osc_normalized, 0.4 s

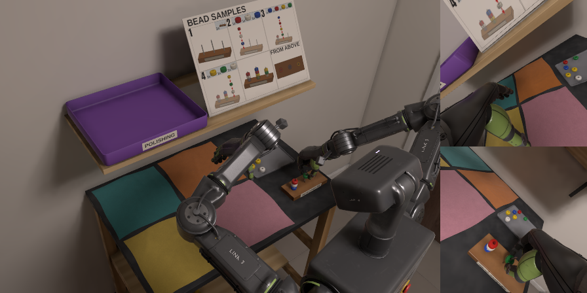R 406 -353 66, -1 0 -100, 100 0 -1, 9, tips 16 29 125, 16 61 126, 6 45 63, -10 43 56, -22 42 51. L 488 -62 234, 0 0 -100, -100 0 0, 96, tips 15 12 123, 21 -106 124, 4 -106 125, -13 -107 122, -28 -104 102. Base. Camera -127 656 1119, 53 -55 -65, -71 -70 2

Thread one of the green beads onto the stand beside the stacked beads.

[0.000, 0.000, 0.000, 0.000, 0.000, 0.000, 0.58, -0.001, -0.044, 0.002, 0.000, 0.069, 0.003, 0.000, -0.019, 0.025, 0.005, -0.022, 0.024, 0.004, -0.012, 0.025, 0.000, 0.000, 0.000, 0.000, 0.000, 0.000, -1.00, 0.000, 0.000, 0.000, 0.000, 0.000, 0.000, 0.000, 0.000, 0.000, 0.000, 0.000, 0.000, 0.000, 0.000, 0.000, 0.000, 0.000, 0.000]
